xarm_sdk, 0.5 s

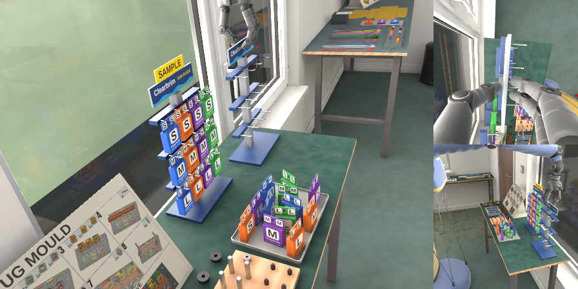R 969 -445 402, -8 0 -100, -98 -18 8, 15, tips 0 -19 176, 15 18 178, -15 18 178. Base. Camera 325 494 692, 57 -65 -50, -80 -59 -13
arm.set_servo_cartesian([968.7, -444.9, 402.4, 175.7, 0.6, -79.8])
arm.set_gripper_position(83)
arm.move_thumb(0.0, -19.4, 176.4)
arm.move_index(15.2, 18.1, 178.0)
arm.move_middle(-15.2, 18.0, 178.1)
base.move(0.0, 0.0, 0.0)

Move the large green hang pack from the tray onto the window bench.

arm.set_servo_cartesian([940.3, -416.0, 450.4, 175.6, 0.7, -87.8])
arm.set_gripper_position(41)
arm.move_thumb(0.0, -15.4, 175.6)
arm.move_index(15.2, 15.0, 177.2)
arm.move_middle(-15.2, 14.9, 177.2)
base.move(0.0, -0.1, 0.0)
